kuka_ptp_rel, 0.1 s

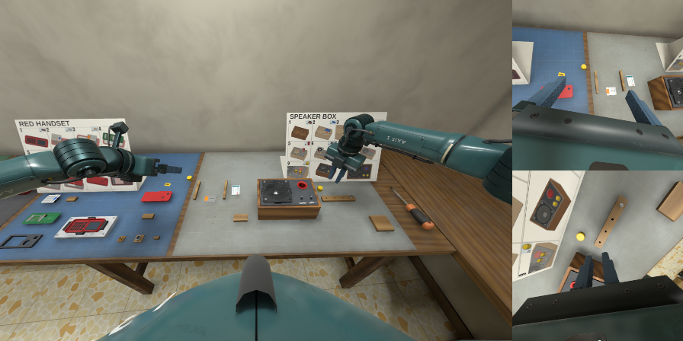R joints 85 42 -98 72 -89 78 78, 556 -290 123, -1 2 -100, -74 -67 -1, 17. L joints 84 77 -93 120 -123 45 43, 509 297 217, 67 -19 -71, -25 -97 3, 110. Torso joints 442. Base. Head 0 43. Camera 112 0 573, 73 0 -68, 0 -100 0

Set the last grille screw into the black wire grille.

R: PTP_REL {A1 -0.43, A2 1.31, A3 0.04, A4 0.17, A5 -0.29, A6 -0.77, A7 -4.84}
